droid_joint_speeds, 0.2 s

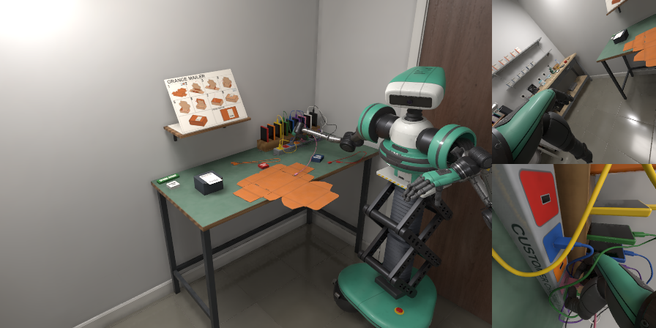R joints -14 42 63 71 -19 -76 6, 18 -853 900, -77 -14 -62, 17 -99 0, 6, tips 18 32 107, 18 62 108, 6 44 74, -10 41 66, -21 39 60. L joints 7 48 45 132 85 -96 -6, 370 341 1129, 24 -13 -96, -84 46 -27, 96, tips 15 12 123, 21 -106 124, 4 -106 125, -13 -107 122, -28 -104 102. Torso joints 273. Base. Camera 1346 1013 1763, -39 -82 -42, -89 45 -4

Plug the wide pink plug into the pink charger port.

[0.00, 0.00, 0.00, 0.00, 0.00, 0.00, 0.00, 0.98, 0.000, 0.000, 0.000, 0.001, -0.010, 0.001, 0.000, 0.000, 0.000, 0.000, 0.000, 0.000, 0.000, 0.000, 0.000, 0.00, 0.00, 0.00, 0.00, 0.00, 0.00, 0.00, 0.00, 0.000, 0.000, 0.000, 0.000, 0.000, 0.000, 0.000, 0.000, 0.000, 0.000, 0.000, 0.000, 0.000, 0.000, 0.000, 0.000, 0.000, 0.000, 0.00]
